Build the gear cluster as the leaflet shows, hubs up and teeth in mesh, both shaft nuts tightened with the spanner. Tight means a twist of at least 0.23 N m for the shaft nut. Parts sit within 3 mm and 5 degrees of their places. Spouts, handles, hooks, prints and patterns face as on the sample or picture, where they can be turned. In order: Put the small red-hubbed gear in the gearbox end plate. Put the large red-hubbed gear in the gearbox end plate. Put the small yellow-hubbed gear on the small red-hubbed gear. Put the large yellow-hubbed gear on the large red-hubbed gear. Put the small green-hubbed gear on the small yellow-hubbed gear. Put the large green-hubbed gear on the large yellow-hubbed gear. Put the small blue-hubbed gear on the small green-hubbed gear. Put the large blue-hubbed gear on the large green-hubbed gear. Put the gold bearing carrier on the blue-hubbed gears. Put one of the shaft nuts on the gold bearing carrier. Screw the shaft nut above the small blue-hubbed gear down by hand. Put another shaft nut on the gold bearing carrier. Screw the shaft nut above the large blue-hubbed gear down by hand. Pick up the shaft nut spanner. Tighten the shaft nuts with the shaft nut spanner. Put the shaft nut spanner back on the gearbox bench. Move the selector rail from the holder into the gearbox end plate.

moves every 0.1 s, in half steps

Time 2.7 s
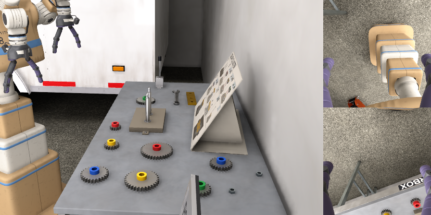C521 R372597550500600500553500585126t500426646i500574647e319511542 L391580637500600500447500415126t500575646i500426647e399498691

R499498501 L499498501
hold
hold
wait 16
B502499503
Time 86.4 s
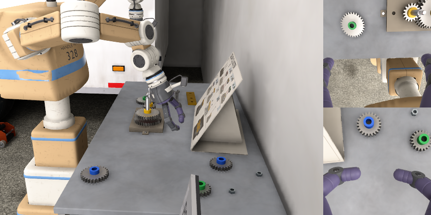C521 R514611486546588486470500405043t500470630i500530631e447530460 L472580609500600500494500400126t500575646i500426647e453498660

R531528406497530494500
R531528408497530494500
R530534413498530496500
R530540416498530496500
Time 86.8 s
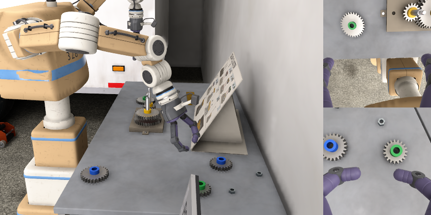C521 R521618465544586475450500414043t500470630i500530631e447536458 L472580608500600500494500400126t500575646i500426647e453498660

R527550424496530496500
R523562437496528496500
R516560460498522496500
R506546481498512496500
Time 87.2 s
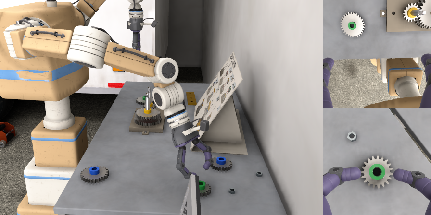C521 R526631450539585465434500425043t500470630i500530631e452545462 L472580608500600500494500400126t500575646i500426647e453498660

R500528497
R497512503499502499500
hold
hold
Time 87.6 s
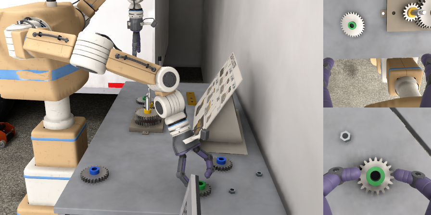C521 R526635450539585463432500427043t500470630i500530631e453548463 L472580608500600500494500400126t500575646i500426647e453498660

hold
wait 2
R497494506
hold
R499496504
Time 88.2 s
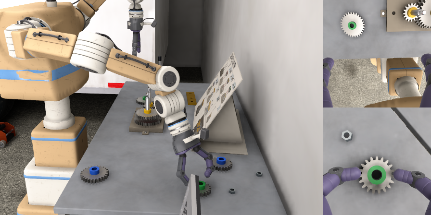C521 R526635450539584463432500427043t500470630i500530631e453548463 L472580608500600500494500400126t500575646i500426647e453498660

hold
hold
R496508502t500507500i500495500
R494520503
R494522503i500495500e507514510
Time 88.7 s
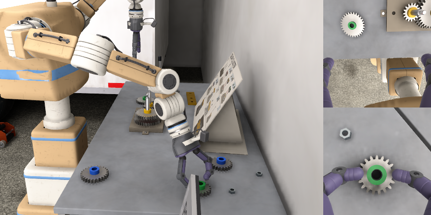C521 R526638450539585463432500427035t500475630i500527631e453550464 L472580608500600500494500400126t500575646i500426647e453498660

R494516503t500502500i500495500e506510508
R494508503501498501500t500501500i500495500e506506508
Rt500502500i500495500
R497500503500500500500t500503500i500495500
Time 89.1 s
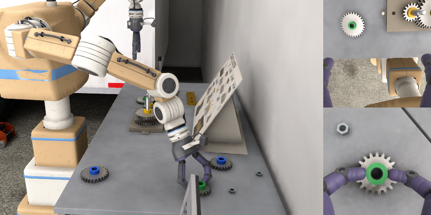C521 R526640451539585464432500427027t500477630i500522631e454550464 L472580608500600500494500400126t500575646i500426647e453498660

Rt500498500i500495500
Rt500501499i500496498
Rt500506496i500488494
Rt500513494i500482490
